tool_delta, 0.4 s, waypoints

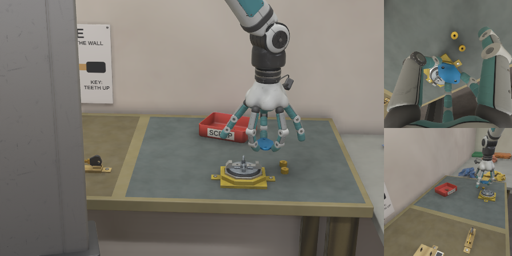R 177 563 1407, 0 100 0, -4 0 -100, 54, tips 0 -33 146, 89 -29 145, 21 29 146, -21 29 147, -96 -31 142. Camera 647, 0 35 94, 100 -1 0

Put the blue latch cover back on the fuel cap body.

R453527506500499502485t500508497i500500500m495494498r506494498l500500500
